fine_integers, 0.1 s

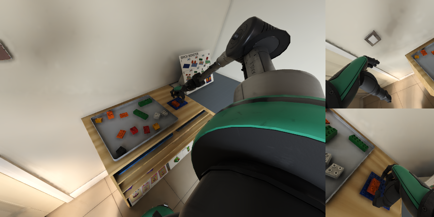R 466 -607 48, 1 1 -100, 100 -3 1, 25, tips 16 19 107, 16 74 108, 6 44 67, -10 40 59, -22 40 53. L 494 72 410, 0 1 -100, -100 0 0, 96, tips 15 12 123, 21 -106 124, 4 -106 125, -13 -107 122, -28 -104 102. Base. Head -45 37. Camera 108 -61 522, 50 -57 -66, -71 -70 8
46627,-60727,4836,-22570,-21832,-226,2508,1601,1912,10705,1627,7431,10802,611,4408,6668,-1005,4022,5861,-2216,4031,5283,49400,7235,41010,-22184,22172,65,9600,1509,1201,12308,2107,-10568,12423,399,-10622,12529,-1252,-10689,12155,-2812,-10441,10220,0,0,0,-7888,6418

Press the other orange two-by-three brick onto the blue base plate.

46667,-60713,5073,-22551,-21820,-215,2513,1637,1953,10628,1592,7442,10802,611,4408,7268,-1016,4076,6199,-2116,3931,5583,49405,7199,40996,-22182,22172,67,9600,1509,1201,12308,2107,-10568,12423,399,-10622,12529,-1252,-10689,12155,-2812,-10441,10220,10,3,1,-7885,6417
